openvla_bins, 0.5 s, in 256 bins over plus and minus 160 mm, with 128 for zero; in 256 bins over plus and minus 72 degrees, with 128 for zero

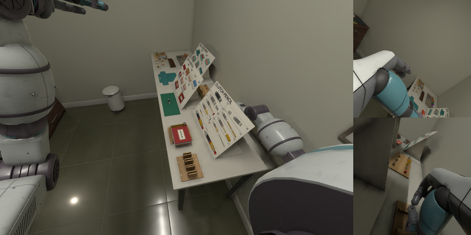R 414 -17 995, -3 50 87, -10 -87 49, 3, tips 24 41 133, 27 74 136, 9 55 85. L -276 -356 422, 59 -33 74, 79 41 -45, 119, tips 21 14 152, 30 -130 154, 6 -130 154. Base. Head -22 46. Camera 748, 0 -69 -72

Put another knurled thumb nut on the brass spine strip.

139 164 84 153 126 131 0 128 129 127 129 127 127 128 129 124 128 128 128 128 128 128 255 128 128 128 128 128 128 128 128 128 128 128 128 128 128
